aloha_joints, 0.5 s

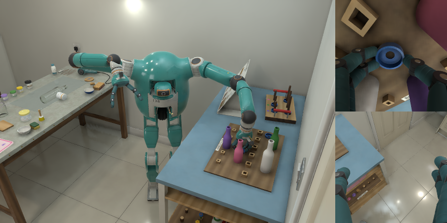R joints 115 88 -74 119 -95 59 -46, 532 -201 349, 72 27 -65, 35 -94 0, 126, tips 0 -75 146, 12 74 147, -12 74 147. L joints 86 61 -80 53 -79 86 -71, 565 409 26, -12 -2 -99, 17 -99 0, 36, tips 0 26 146, 12 -28 146, -12 -25 147. Torso joints 467. Base. Camera 1798 -74 1037, -86 5 -51, 7 100 -1
[1.506, 1.068, -1.399, 0.926, -1.381, 1.499, -1.240, 0.28, 0.000, 0.026, 0.146, 0.012, -0.028, 0.146, -0.012, -0.025, 0.147, 2.006, 1.541, -1.295, 2.076, -1.659, 1.037, -0.794, 1.00, 0.000, -0.075, 0.146, 0.012, 0.074, 0.147, -0.012, 0.074, 0.147, 0.467, 0.000, 0.000, 0.000]

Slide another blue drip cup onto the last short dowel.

[1.641, 1.122, -1.373, 0.939, -1.370, 1.661, -1.231, 0.17, 0.000, 0.019, 0.144, 0.012, -0.023, 0.145, -0.012, -0.020, 0.146, 2.005, 1.540, -1.296, 2.076, -1.659, 1.036, -0.794, 1.00, 0.000, -0.075, 0.146, 0.012, 0.074, 0.147, -0.012, 0.074, 0.147, 0.467, 0.000, 0.000, 0.000]
